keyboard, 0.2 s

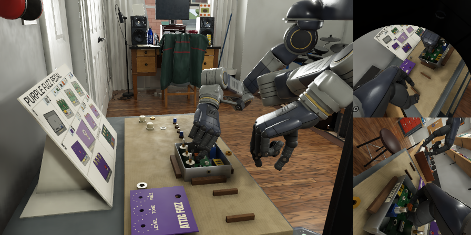R 63 352 677, -42 90 -15, 16 -9 -98, 8, tips 16 30 124, 16 61 126, 6 45 63, -10 43 56, -22 42 51. L 191 274 495, -2 100 1, 97 3 -25, 12, tips 15 -28 125, 15 -66 126, 6 -44 74, -10 -40 66, -21 -39 60. Base. Camera 405, 0 34 94, 100 -1 0

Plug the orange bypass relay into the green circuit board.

R> f2 s1 x8
